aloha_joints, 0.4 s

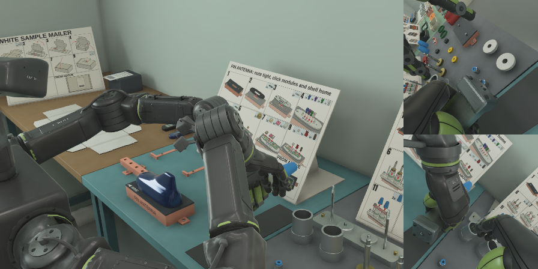R joints 109 71 -72 121 -90 89 -139, 410 -275 152, 0 1 -100, 98 18 1, 96, tips 15 -12 123, 21 106 124, 4 106 125, -13 107 122, -28 104 102. L joints 103 -4 -87 67 106 -64 -22, 465 -184 72, 12 8 -99, 1 100 8, 0, tips 15 -42 120, 19 -54 122, 4 -52 121, -12 -53 119, -28 -60 108. Torso joints 228. Base. Camera -121 -867 641, 53 75 -40, 80 -60 -6
[1.794, -0.065, -1.518, 1.176, 1.850, -1.115, -0.379, 0.00, 0.015, -0.042, 0.120, 0.019, -0.054, 0.122, 0.004, -0.052, 0.121, -0.012, -0.053, 0.119, -0.028, -0.060, 0.108, 1.901, 1.247, -1.262, 2.115, -1.576, 1.546, -2.430, 1.00, 0.015, -0.012, 0.123, 0.021, 0.106, 0.124, 0.004, 0.106, 0.125, -0.013, 0.107, 0.122, -0.028, 0.104, 0.102, 0.228, 0.000, 0.000, 0.000]

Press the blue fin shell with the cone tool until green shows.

[1.765, -0.059, -1.551, 1.243, 1.775, -1.049, -0.369, 0.00, 0.017, -0.063, 0.111, 0.020, -0.043, 0.118, 0.004, -0.052, 0.121, -0.012, -0.053, 0.119, -0.026, -0.054, 0.106, 1.901, 1.248, -1.262, 2.117, -1.576, 1.546, -2.429, 1.00, 0.015, -0.012, 0.123, 0.021, 0.106, 0.124, 0.004, 0.106, 0.125, -0.013, 0.107, 0.122, -0.028, 0.104, 0.102, 0.228, 0.000, 0.000, 0.000]
